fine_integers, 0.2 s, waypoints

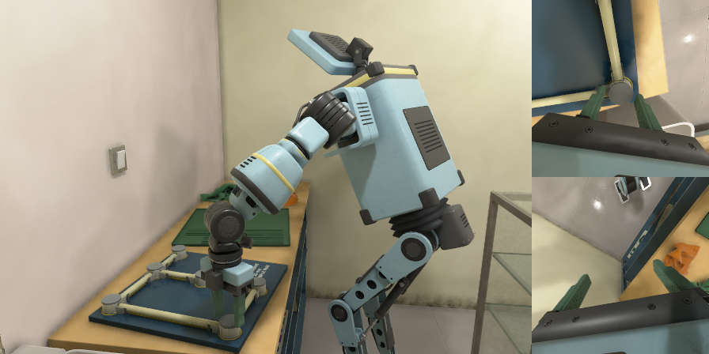R 323 -299 1006, 0 0 -100, 27 96 0, 110. L 14 777 782, -1 0 -100, -100 2 1, 52. Base. Camera -507 1275 1249, 62 -75 -23, -77 -64 -2
32289,-29879,100616,-4231,-31098,63,11000,1416,77668,78205,21890,-22427,-155,5182,0,0,0

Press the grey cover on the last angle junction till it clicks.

32287,-29890,100608,-4231,-31098,60,11000,1397,77646,78440,21874,-22421,-164,5182,-6,8,-1
